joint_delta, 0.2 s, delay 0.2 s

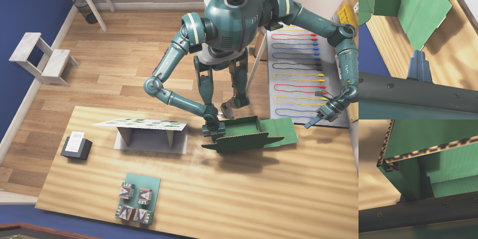R joints 66 54 -84 105 -124 65 -109, 509 -232 24, 38 6 -92, 21 97 15, 9. L joints 77 47 -82 74 -60 57 -157, 591 185 127, 21 -68 -70, -9 70 -71, 0. Torso joints 411. Base. Camera 787 -400 1035, -42 1 -91, 26 96 -11

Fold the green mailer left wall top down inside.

R460559526505550368466491 L485489495509487472509501 B500500500
